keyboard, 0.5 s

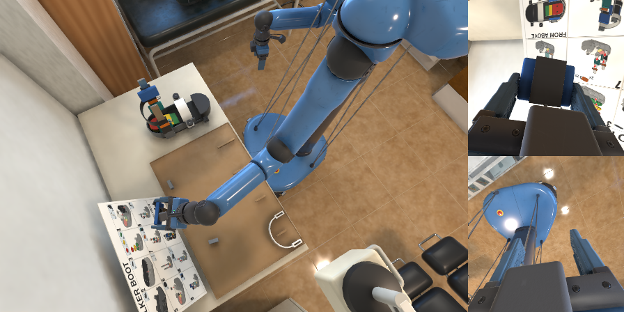R 107 1018 840, 0 100 0, -18 0 98, 72. L -271 929 125, -82 57 7, -4 6 -100, 78. Base. Camera 1121, -1 94 34, 100 1 0

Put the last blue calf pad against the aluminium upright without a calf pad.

L> a44 r62 w120 e21 j1 x10
